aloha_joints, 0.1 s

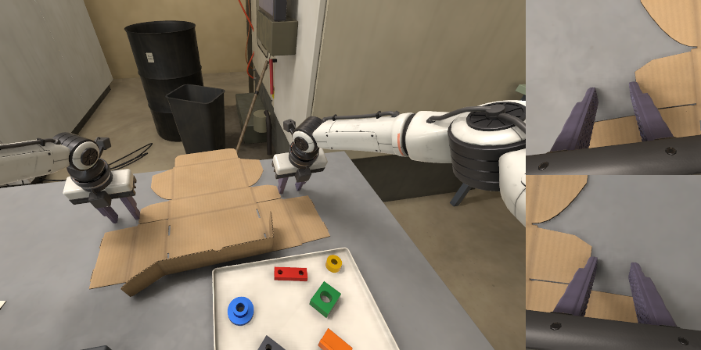R joints 91 19 -120 55 94 -48 36, 690 -192 17, 37 1 -93, 6 -100 1, 44. L joints 93 26 -124 55 103 -54 32, 660 272 16, 24 3 -97, 7 -100 -1, 44. Torso joints 355. Base. Head -10 40. Camera 154 -15 534, 76 -13 -64, -17 -98 0
[1.624, 0.445, -2.159, 0.961, 1.804, -0.941, 0.561, 0.34, 1.581, 0.334, -2.095, 0.963, 1.644, -0.837, 0.632, 0.35, 0.355, 0.000, 0.000, 0.000, -0.175, 0.696]

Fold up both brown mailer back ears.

[1.646, 0.448, -2.146, 0.980, 1.809, -0.957, 0.567, 0.36, 1.601, 0.336, -2.081, 0.982, 1.650, -0.852, 0.635, 0.36, 0.355, 0.000, 0.000, 0.000, -0.174, 0.695]
